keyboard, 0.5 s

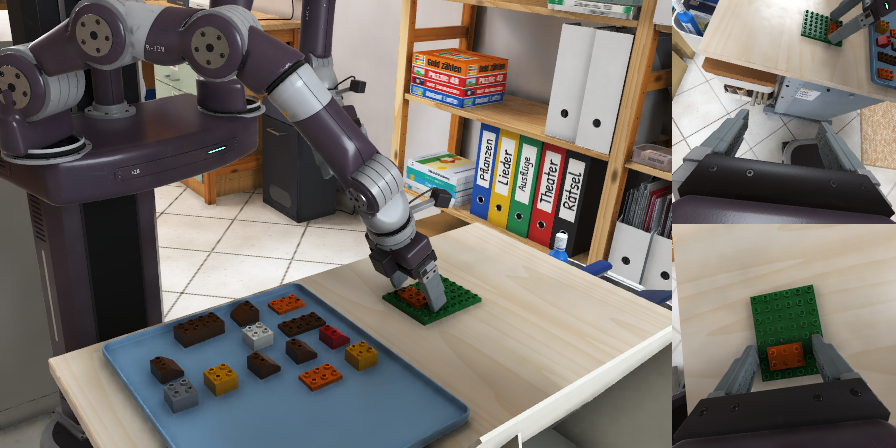R 146 512 910, 37 88 29, 61 0 -80, 76. L 41 429 1237, 35 78 -52, -79 -6 -61, 94. Base. Camera 537, 1 41 91, 100 -4 0

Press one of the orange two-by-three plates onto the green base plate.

R> d1 r4 k3 j3
